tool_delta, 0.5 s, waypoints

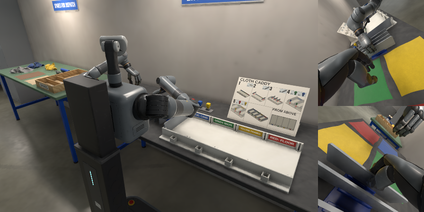R -37 653 1432, -1 100 0, -78 -1 63, 0, tips 16 38 123, 24 54 124, 6 54 125, -13 54 121. L -217 537 1561, 1 100 0, -88 1 47, 23, tips 17 -27 124, 25 -67 125, 6 -66 124, -14 -66 121. Base. Camera 728, -2 43 90, 100 4 0

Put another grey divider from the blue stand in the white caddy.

R500500438500500500501t505533483i499482491m500489495r500494497 L500500500500500500501t500500500i500500500m500500500r500500500
